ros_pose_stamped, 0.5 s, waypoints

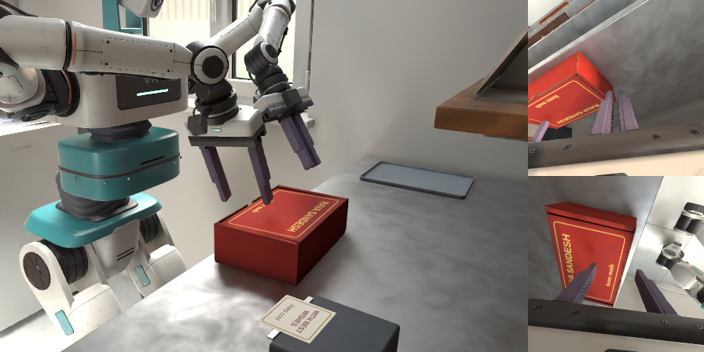R 456 -98 106, 10 34 -93, -99 -6 -13, 78. L 493 112 126, 58 -12 -81, 33 94 10, 11. Base. Camera 880 -791 404, -46 83 -30, 87 49 3
right_pose: {position: {x: 0.4558, y: -0.0976, z: 0.1063}, orientation: {x: -0.722, y: 0.668, z: 0.082, w: 0.162}}
right_gripper: {position: 0.0781}
left_pose: {position: {x: 0.4933, y: 0.1122, z: 0.1260}, orientation: {x: 0.178, y: 0.934, z: -0.004, w: 0.311}}
left_gripper: {position: 0.0105}
base: {forward: 0.0000, left: 0.0000, turn_left: 0.000}

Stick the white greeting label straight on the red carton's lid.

right_pose: {position: {x: 0.4960, y: -0.1947, z: 0.1234}, orientation: {x: -0.709, y: 0.677, z: -0.013, w: 0.197}}
right_gripper: {position: 0.0531}
left_pose: {position: {x: 0.5269, y: 0.0569, z: 0.1289}, orientation: {x: 0.522, y: 0.821, z: -0.081, w: 0.219}}
left_gripper: {position: 0.0019}
